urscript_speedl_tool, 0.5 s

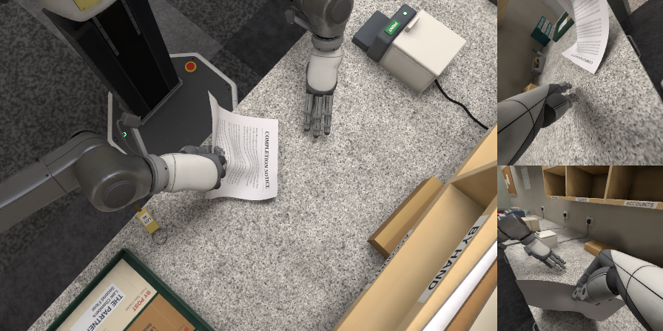R -72 760 205, 15 86 48, 97 -4 -23, 0, tips 17 43 136, 19 56 136, 7 48 68, -11 47 60. L 172 928 407, 27 96 8, 20 -14 97, 40, tips 30 -105 101, 29 -155 105, 5 -166 110, -19 -157 105. Camera 953, -1 97 23, 100 1 0

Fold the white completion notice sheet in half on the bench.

speedl(in_tool([-0.018, -0.084, 0.035, -0.57, 0.00, -0.35]), a=5) # right
rq_move(255) # right
set_thumb([0.000, -0.001, 0.002]) # right
set_index([0.000, 0.000, 0.000]) # right
set_middle([0.000, 0.000, 0.000]) # right
set_ring([0.000, 0.000, 0.000]) # right
speedl(in_tool([0.000, 0.000, 0.000, 0.00, 0.00, 0.00]), a=5) # left
rq_move(157) # left
set_thumb([0.000, 0.000, 0.000]) # left
set_index([0.000, 0.000, 0.000]) # left
set_middle([0.000, 0.000, 0.000]) # left
set_ring([0.000, 0.000, 0.000]) # left
